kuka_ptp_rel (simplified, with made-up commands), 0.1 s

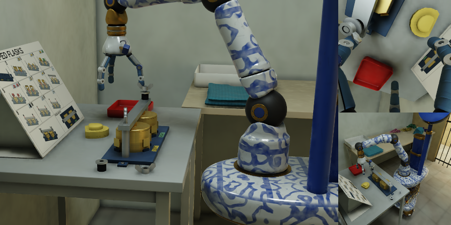R joints 26 21 6 79 -2 80 -18, 504 -176 149, -1 0 -100, 100 -3 -1, 128, tips 0 -75 146, 61 35 147, -61 35 147. Torso joints 361. Base. Camera 222 1305 420, 8 -97 -24, -100 -8 2

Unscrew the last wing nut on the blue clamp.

PTP_REL {A1 -0.80, A2 -0.68, A3 0.29, A4 0.94, A5 -0.02, A6 -0.24, A7 1.11}
GRIP(125.2)
